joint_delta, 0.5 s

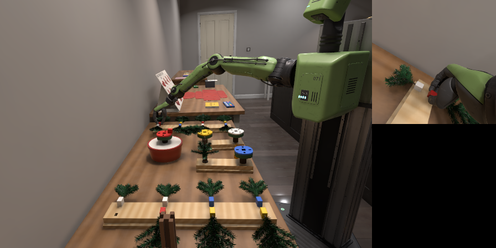R joints -59 110 56 14 140, 470 -704 770, 11 1 -99, 83 -55 8, 9, tips 15 35 124, 24 59 125, 6 59 125, -10 40 63. Torso joints 529. Base. Camera 876 455 1170, -43 -84 -32, -88 47 -5

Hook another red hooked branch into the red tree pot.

R521493474555488491t502517494i498489496m499490496r500500496 T498 B500500500
